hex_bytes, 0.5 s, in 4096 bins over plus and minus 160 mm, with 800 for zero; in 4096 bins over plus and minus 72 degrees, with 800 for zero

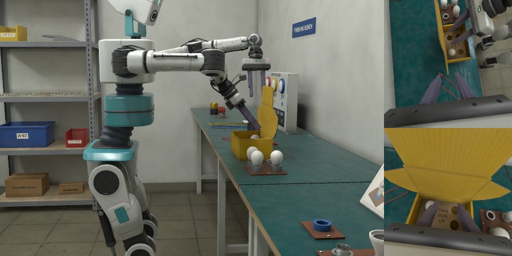R 272 261 1768, 62 78 4, 7 0 -100, 58. L 307 140 1963, 2 97 -26, -100 0 -7, 45. Base. Camera 393, 0 15 99, 100 0 0

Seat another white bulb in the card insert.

827D937E67FC7F57F9850800800800800800800A6C800800800
